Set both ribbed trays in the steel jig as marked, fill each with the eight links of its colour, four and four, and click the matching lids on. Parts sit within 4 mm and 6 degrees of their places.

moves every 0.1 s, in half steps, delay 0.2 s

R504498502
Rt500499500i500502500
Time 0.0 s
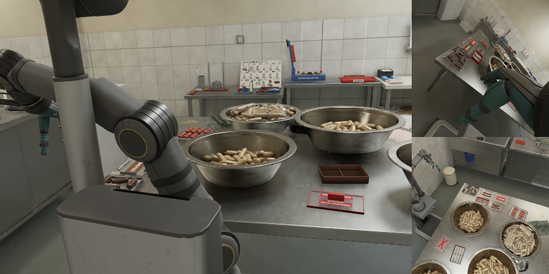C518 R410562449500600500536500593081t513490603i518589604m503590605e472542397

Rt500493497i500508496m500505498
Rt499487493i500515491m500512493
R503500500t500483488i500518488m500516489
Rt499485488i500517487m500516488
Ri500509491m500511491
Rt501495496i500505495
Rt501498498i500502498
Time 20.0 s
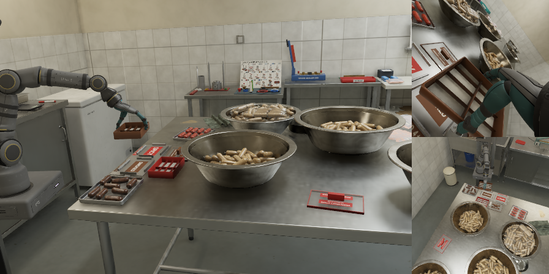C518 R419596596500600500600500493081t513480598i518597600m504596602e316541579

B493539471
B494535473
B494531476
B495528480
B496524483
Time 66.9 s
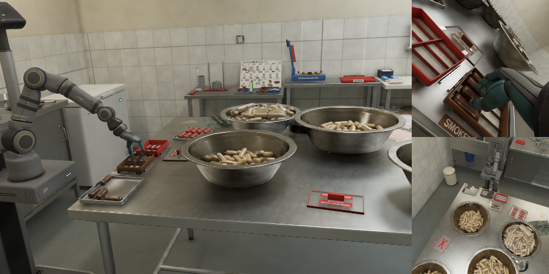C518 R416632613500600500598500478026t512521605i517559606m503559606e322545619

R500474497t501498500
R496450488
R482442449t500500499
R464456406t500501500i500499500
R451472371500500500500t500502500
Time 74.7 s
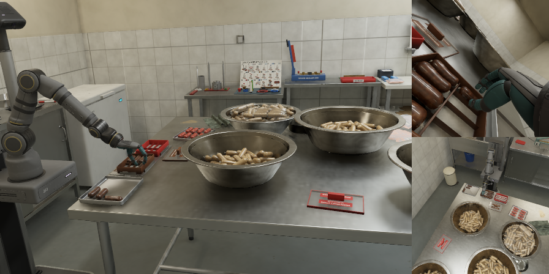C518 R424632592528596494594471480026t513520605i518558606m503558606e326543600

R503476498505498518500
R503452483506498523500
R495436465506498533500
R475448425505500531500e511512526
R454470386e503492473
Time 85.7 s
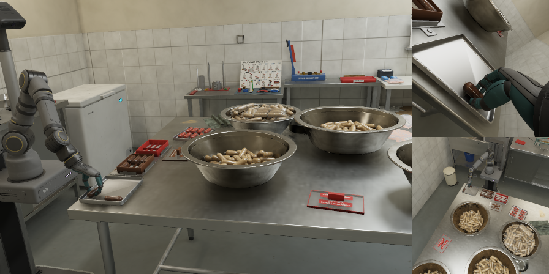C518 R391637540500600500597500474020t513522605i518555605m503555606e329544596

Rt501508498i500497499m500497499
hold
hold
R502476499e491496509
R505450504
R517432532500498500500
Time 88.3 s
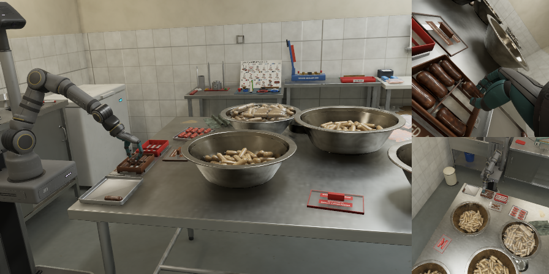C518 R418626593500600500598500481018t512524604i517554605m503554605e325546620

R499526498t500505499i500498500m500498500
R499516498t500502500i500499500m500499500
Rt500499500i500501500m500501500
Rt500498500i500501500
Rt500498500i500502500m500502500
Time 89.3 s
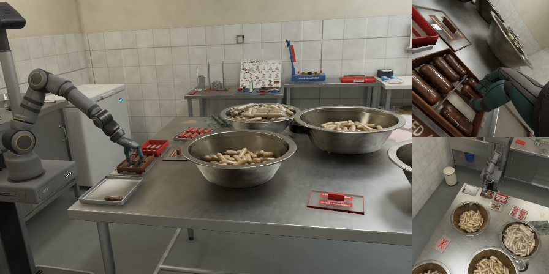C518 R418631593500600500598500482024t512521605i517557605m503557606e327547619

R500474497t501500500
R500452490500504500500
R498446462500526500500
R495458430500550500500
R492476405500568500500e526542562
R493486395500574500500e543556562
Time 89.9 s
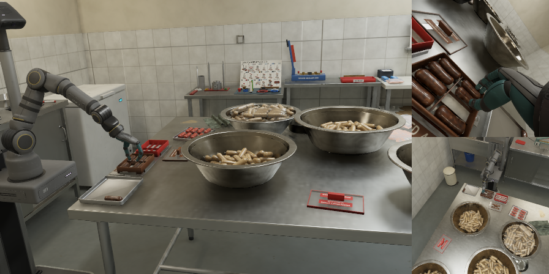C518 R418625591500600500597500478025t513521605i517558605m503558606e325546620

R492492391500576500500e558566552
R492494391500578500500
R492494391500578500500
R492496391499578498500
R491496389499578498500
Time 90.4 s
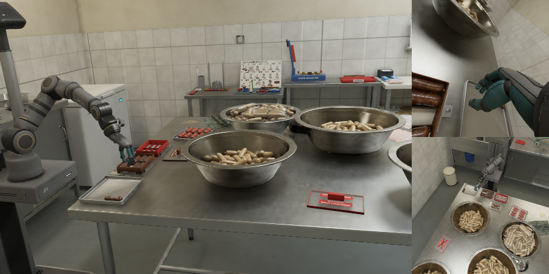C518 R416622569500600501571501429025t513521605i517558605m503558606e335558632

R491496389500578500500
R492496391500578500500
R492498394500576500500
R490504402498570501500
R492510415500560500500
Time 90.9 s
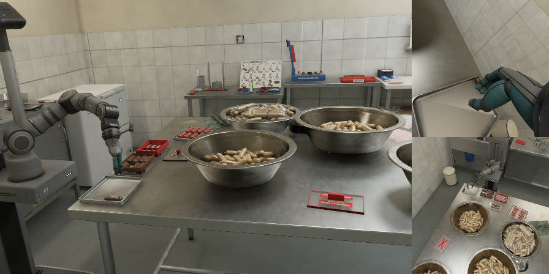C518 R414621545500600501518501402025t513521605i517558605m503558606e352573626

R493522441499540498500
R496530466499522498500e518532470
R498524487
R501512494500504500500
hold
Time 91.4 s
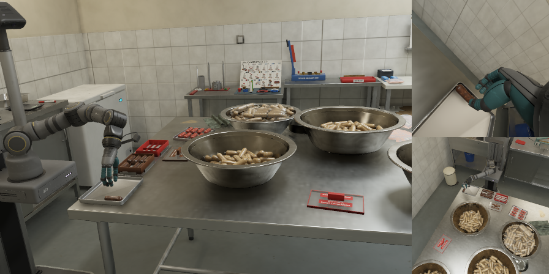C518 R412624528500600500477500403025t513521605i517558605m503558606e361583611

hold
hold
R498518494
R498534490500502500500
R498544490
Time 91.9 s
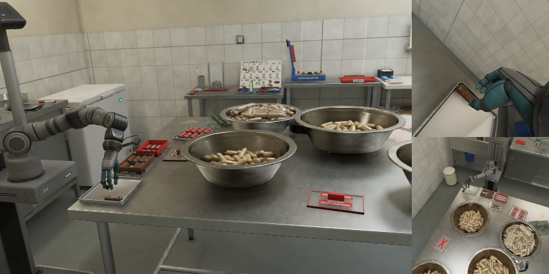C518 R413625527500600500475500403025t513521605i517558605m503558606e362584610

R500538493500502500500
R500528500
R502520506
R502514510
R502510510
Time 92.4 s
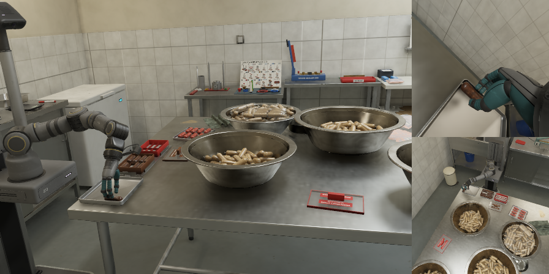C518 R412634526500600500474500403025t513521605i517558605m503558606e363587610

R502512506
R500514500
hold
hold
R499502498m501500500
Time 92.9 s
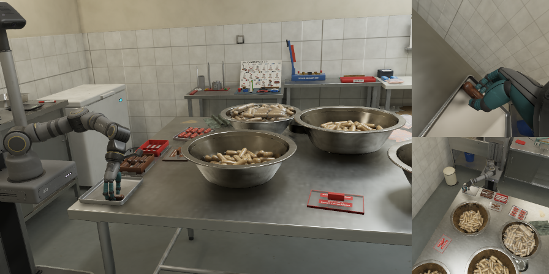C518 R413637528500600500474500403025t513521605i517558605m503558605e363588611

Rt500506500i500495500m500495500
hold
Ri500495500m500495500
Rt500502499i500499499m500500499
Rt500507498i500497499m500499499
Rt500508497i500496498
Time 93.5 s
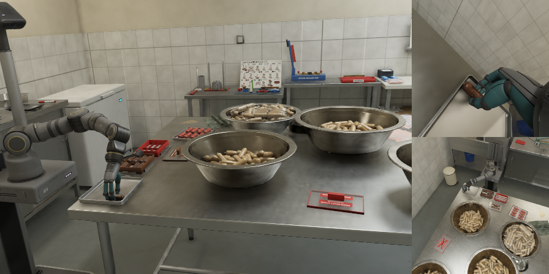C518 R413637528500600500474500403019t513523605i517554606m503554606e363589611

Ri500496499
Rt500507498
hold
Rm501498500
hold
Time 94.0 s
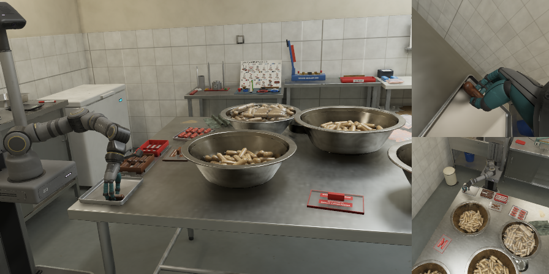C518 R413637528500600500474500403018t513524604i518555605m503555605e363589611

hold
R500476497
R500450503500498500500
R499432527500480500500
R498432560502458499500e465448566
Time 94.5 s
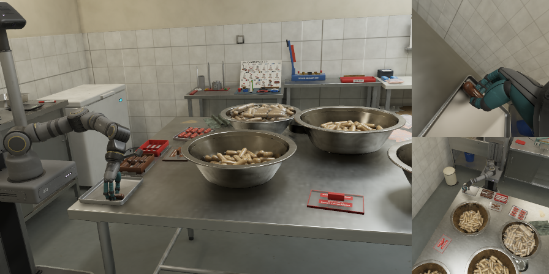C518 R413635528500600500474500403018t513524604i518555605m504555606e363588611

R500450590502438499500
R497472604500428500500
R496488610498424501500
R496494610500422503500
R497494612501422502500
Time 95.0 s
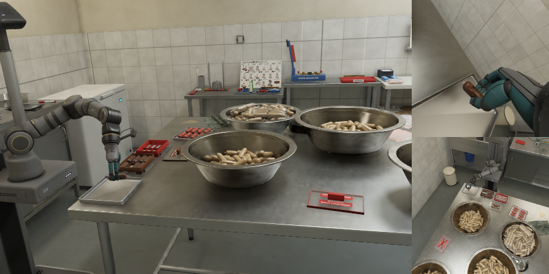C518 R413624544501600500513500401018t513524604i518555605m504555606e354577625

R497492612501422502500e410424524
R497492612500422500500e410424507
R497492612500422500500t501506499m500497499e413424487
R499492610501422502500e418424467
R498494609501422502500e428432450
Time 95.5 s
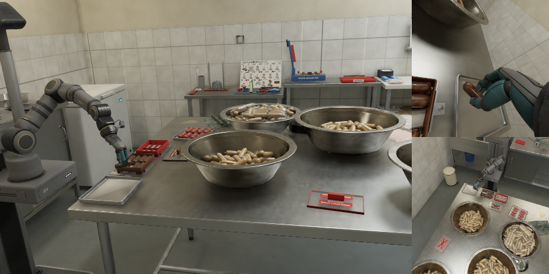C518 R412622569500600500567500426018t513524604i518555605m504555606e335560635

R498498599501428502500
R498506584500438500500
R498520557502458499500
R501530533502476499500
R501524512
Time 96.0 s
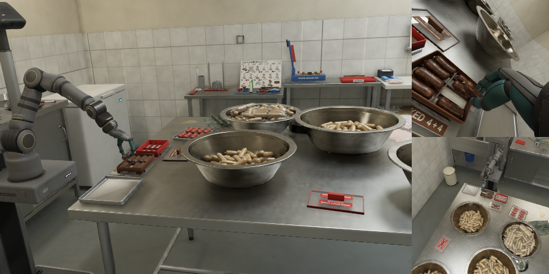C518 R412622592500600499596500472018t513524604i518554605m504555606e320546625

hold
R499502498
hold
hold
R502514499500498500500
R502526499
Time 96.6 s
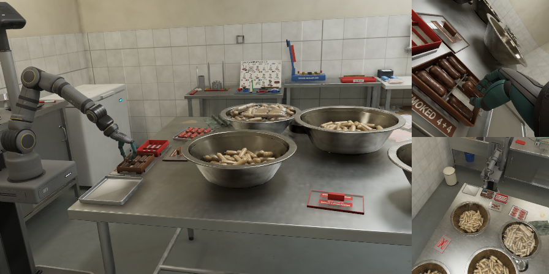C518 R412626595500600500598500478018t513524604i518554605m504555606e319544621

R502532499
R499526498t501505499i500497499m500498499
R499518498t500502500i500499500m500499500
Rt500499500i500501500m500501500
Rt500499500i500502500m500502500
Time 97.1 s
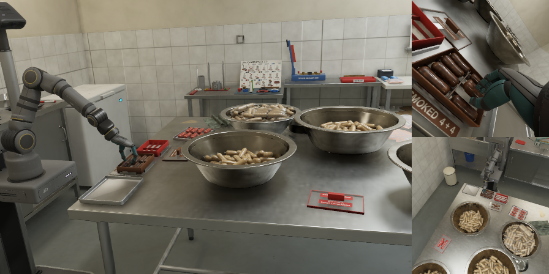C518 R412631595500600500598500479018t513524604i518555605m504555605e322545620

Rt500498500i500502500m500503500
Ri500502500
Rt500498500i500501500
hold
hold
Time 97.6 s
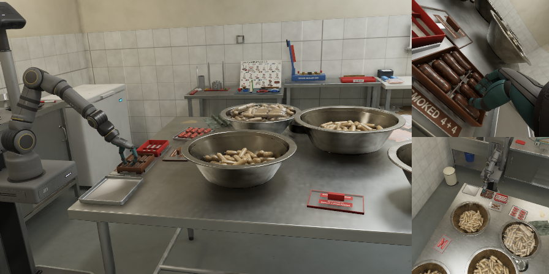C518 R412632595500600500598500479022t513522605i518557605m504557606e322545619

hold
hold
R498480497
R490462490t500499500
R473462472
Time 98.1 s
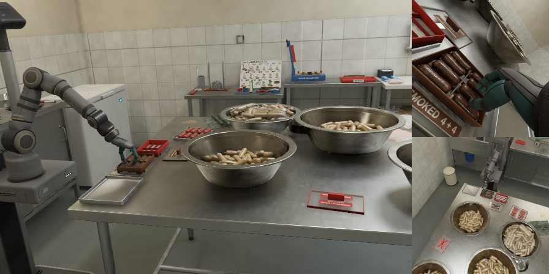C518 R412632595500600500598500479024t513521605i518557605m504558606e322545619

R456478455500500503500
R454494452i500501500
R463500460
R480500478
R492500489
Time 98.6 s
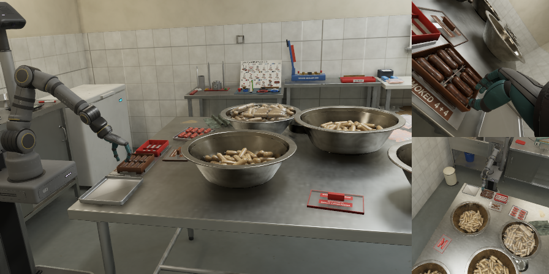C518 R406626589500600500598500479025t513521605i518557605m504558606e315541615

hold
hold
hold
R500500500
Rt512505500i500509501m500504501
Rt532520494i502530498m499523503
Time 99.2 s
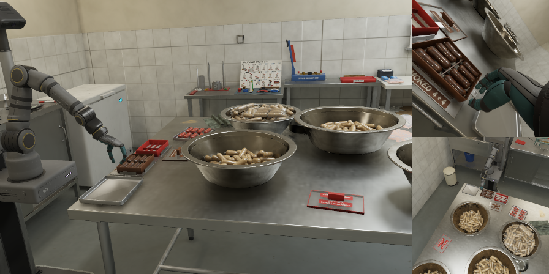C518 R403626586499600500598501479025t513521605i518558605m504558606e313540612

Rt542537481i503547488m499549496
Rt533549468i504551477m500561483
Rt506552461i503532482m500545482
Rt490538471i502516488
Rt493518484i501506494m500509492
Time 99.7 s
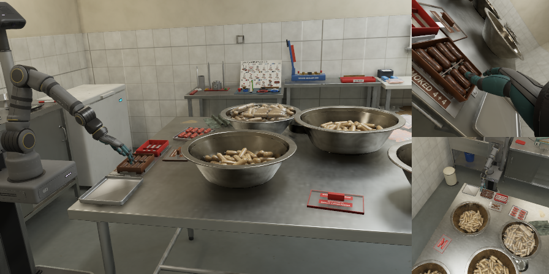C518 R403626586499600500598501479038t559559584i521608593m503611600e313540612

Rt494504498i501500500m500497502
Rt496494508i502494506m501459516
Rt490488514i502482514m501418499
Rt483483514i501478515m501418466
Rt483486509i501483510m501447451
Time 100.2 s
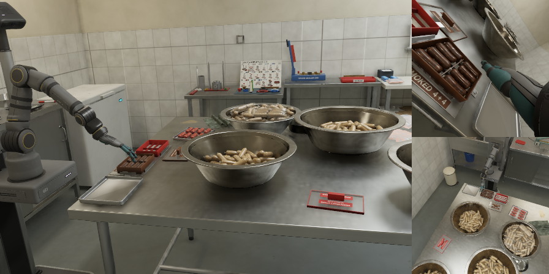C518 R403626586499600500598501479013t548583567i523614588m504604603e313540612

Rt486491505i500490505
Rt493496501i500495502m500498486
Rt497497501m500500494
R500502497m500500495
R500512497
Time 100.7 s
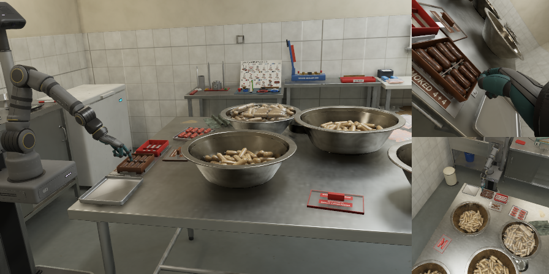C518 R403626586499600500598501479000t528567579i524593601m505533558e313540612

R500524497500500497500t500499500m500500498
R500530497
R500526497
R500518497
R502514499
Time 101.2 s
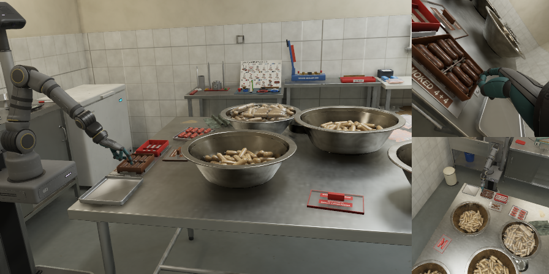C518 R403630586500600500598500479000t527566579i524592602m505534554e315540610

R500510500
R502504503
R502500506
R502496506
R501484504
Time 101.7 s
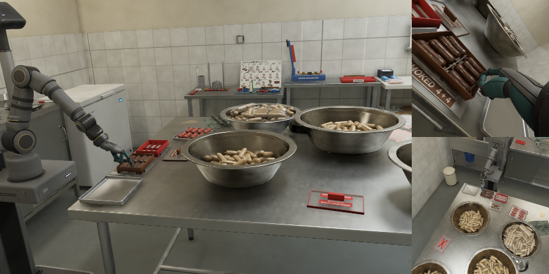C518 R403633586500600500598500479000t527566579i524592602m505534554e317540609

R500472500
R500464500e481498515
R502466499
R502478499
hold
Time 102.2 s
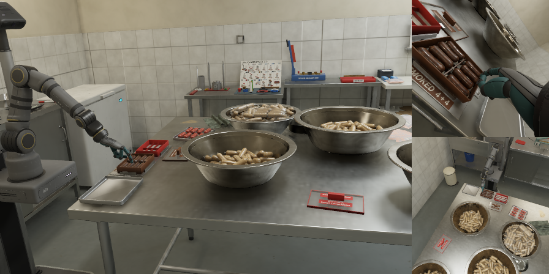C518 R403628587500600500598500479000t527566579i524592602m505534554e314540611

hold
hold
R498512494
R498526490
R498532490
R500528493
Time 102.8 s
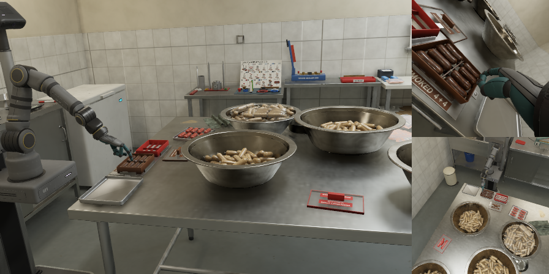C518 R403627587500600500598500479000t527566579i524592602m505534554e313540612

R500522497
R500516500
R501510502
R501504504
R501502504
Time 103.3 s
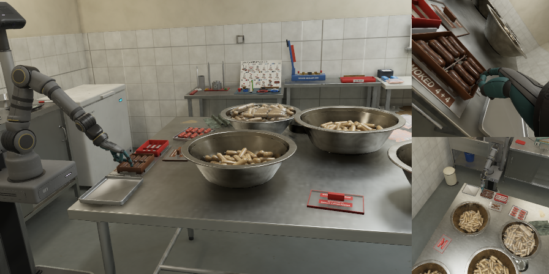C518 R403633586500600500598500479000t527566579i524592602m505534554e316540609

R501498504
R501484502
R501470502
R500462500
R500464500
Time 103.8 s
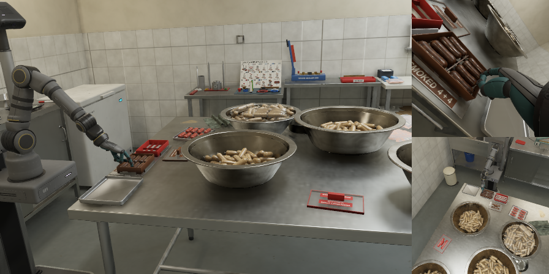C518 R403632587500600500598500479000t527566579i524592602m505534554e316540610

R500476497
hold
hold
hold
hold
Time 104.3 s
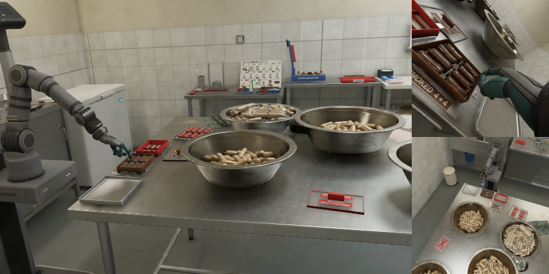C518 R403626587500600500598500479000t527566579i524592602m505534554e313540611

Rt500495507i499500501m500499504
Rt498476520i497499501m500501520
Rt492451527i495498502m499522545
Rt489438520i495497502m499550547
Rt488444507
Rt491463498i498498501m500536510
Rt494481496m500520500
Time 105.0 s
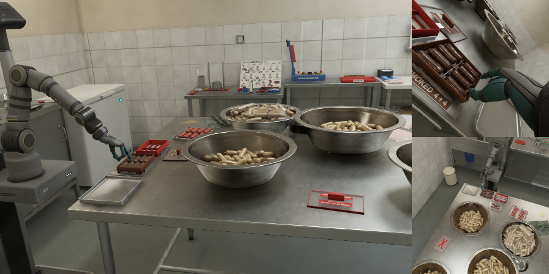C518 R403626587500600500598500479030t522527606i520591603m504548595e313540612

hold
R502498499
R507488495501502502500
R515474490501504502500t500505501i500498501m500498500
R539466473500512500500t500512501i500493501m500492500
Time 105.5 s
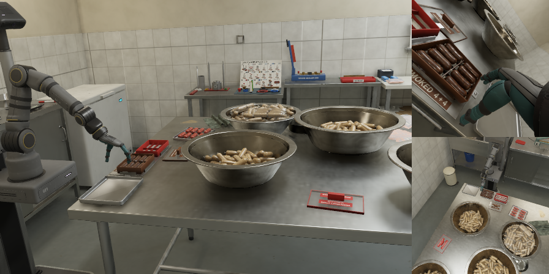C518 R403626587500600500598500479081t513490603i518589604m504589605e313540612

R565466457500520500500t500516501i500488501m500488500
R578476448500526500500t500514500i500487500m500488500
R577482449500524500500t500512500i500489500m500488500
R561488458500518500500t500513500i500488500m500488500
R544490469500514500500t500514500i500487500m500488500
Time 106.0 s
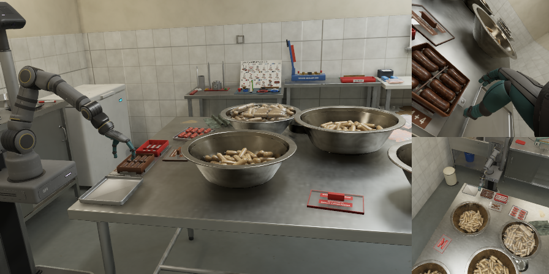C518 R413620580500600500595500469062t513504604i518578605m504579605e321544617

R525494483t500506500i500488500m500488500
Rt500503500i500495500m500490500
R502498496t500502500i500495500m500495500
Rm500496500
Rt500501500i500498500m500499500
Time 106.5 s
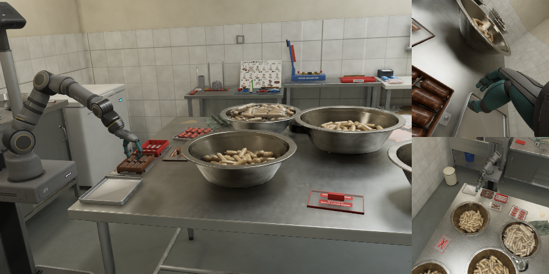C518 R422618574499600500591501460032t513517604i518561605m504562605e332549619

Ri500499500
Rt500501500i500498500m500499500 B500503500
Rt500506499i500496499m500498499 B501510500
Rt500501500i500499500m500499500 B501519500
B502528500
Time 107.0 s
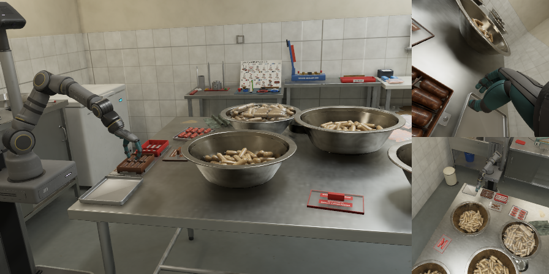C518 R422618574499600500591501460027t513519604i518559605m504559605e332549620

B502535500
Rt500499500 B502543500
B503550500
B503556500
B504561501
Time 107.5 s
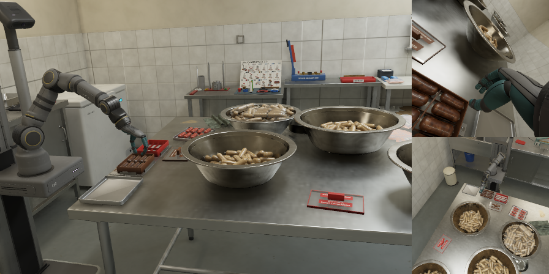C518 R426618589499600500591501460025t513520604i518557605m504558605e336549634

B504565501
B504568500
B504571500
B504572500
B504572500
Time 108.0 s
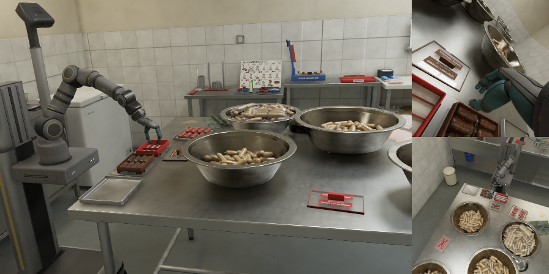C518 R436618621499600500592501460025t513520604i518557605m504558605e346549666

B504572500
B504570500
B504567500
B504563501
B504558501
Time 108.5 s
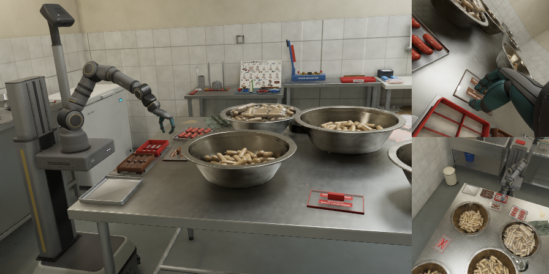C518 R448618657499600500592501460025t513520604i518557605m504558605e357549702

B503552500
B502546500
B502539500
B502531500
B502523500
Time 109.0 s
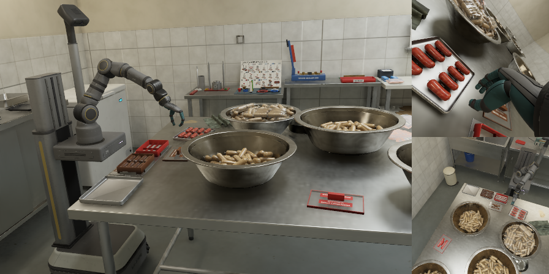C518 R457618686499600500592501460025t513520604i518557605m504558605e366549731

B501514500
hold
hold
hold
hold
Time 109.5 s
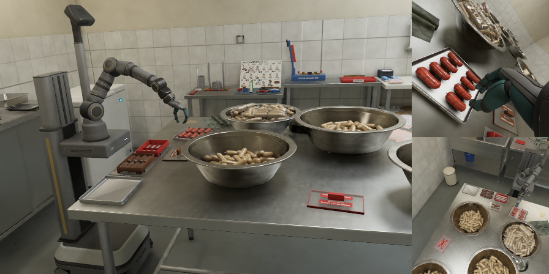C518 R460618696499600500592501460025t513520604i518557605m504558605e369549741

hold
hold
hold
R518514495500498500500
R535530490500496500500
R553546485500494500500
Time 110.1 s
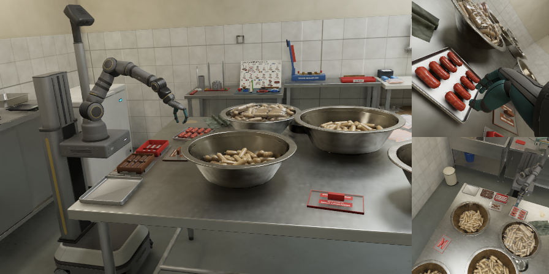C518 R460618696499600500592501460025t513520604i518557605m504558605e369549741

R559552483500494500500
R557552484500494497500
R551550486500494497500
R534544489
R520538493
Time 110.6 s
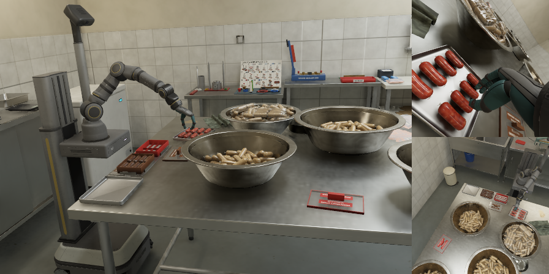C518 R470627693499600500593501463025t513520604i518558605m504558605e380556737

R508532497
R502528499
R499518498
hold
hold
